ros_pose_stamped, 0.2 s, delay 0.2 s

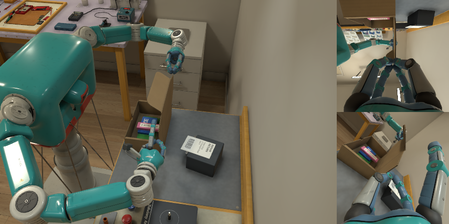R 517 -205 983, -4 99 -17, 100 5 7, 0, tips 0 -4 123, 86 0 116, 0 6 123, -89 0 115. L 488 209 991, 6 -98 -17, 72 16 -68, 5, tips 0 9 123, 9 0 124, 0 -9 123, -9 0 124. Base. Camera 696 -844 1735, -15 72 -68, 98 21 0
right_pose: {position: {x: 0.5167, y: -0.2051, z: 0.9833}, orientation: {x: -0.509, y: -0.569, z: -0.463, w: 0.450}}
right_gripper: {position: 0.0000}
right_thumb: {thumb_x: 0.0000, thumb_y: -0.0040, thumb_z: 0.1229}
right_index: {index_x: 0.0858, index_y: 0.0000, index_z: 0.1159}
right_middle: {middle_x: 0.0000, middle_y: 0.0060, middle_z: 0.1232}
right_ring: {ring_x: -0.0889, ring_y: 0.0000, ring_z: 0.1148}
left_pose: {position: {x: 0.4883, y: 0.2092, z: 0.9907}, orientation: {x: 0.282, y: 0.712, z: -0.582, w: 0.271}}
left_gripper: {position: 0.0048}
left_thumb: {thumb_x: 0.0000, thumb_y: 0.0091, thumb_z: 0.1235}
left_index: {index_x: 0.0089, index_y: 0.0000, index_z: 0.1236}
left_middle: {middle_x: 0.0000, middle_y: -0.0091, middle_z: 0.1234}
left_ring: {ring_x: -0.0089, ring_y: 0.0000, ring_z: 0.1236}
base: {forward: 0.0000, left: 0.0000, turn_left: 0.000}

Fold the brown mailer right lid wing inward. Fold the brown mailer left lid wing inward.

right_pose: {position: {x: 0.5164, y: -0.2050, z: 0.9835}, orientation: {x: -0.508, y: -0.569, z: -0.463, w: 0.450}}
right_thumb: {thumb_x: 0.0000, thumb_y: -0.0020, thumb_z: 0.1209}
right_index: {index_x: 0.0866, index_y: 0.0000, index_z: 0.1154}
right_middle: {middle_x: 0.0000, middle_y: 0.0020, middle_z: 0.1203}
right_ring: {ring_x: -0.0907, ring_y: 0.0000, ring_z: 0.1133}
left_pose: {position: {x: 0.4945, y: 0.2095, z: 0.9877}, orientation: {x: 0.294, y: 0.707, z: -0.579, w: 0.279}}
left_gripper: {position: 0.0037}
left_thumb: {thumb_x: 0.0000, thumb_y: 0.0090, thumb_z: 0.1232}
left_index: {index_x: 0.0089, index_y: 0.0000, index_z: 0.1226}
left_middle: {middle_x: 0.0000, middle_y: -0.0089, middle_z: 0.1228}
left_ring: {ring_x: -0.0089, ring_y: 0.0000, ring_z: 0.1226}
base: {forward: 0.0001, left: 0.0000, turn_left: 0.000}
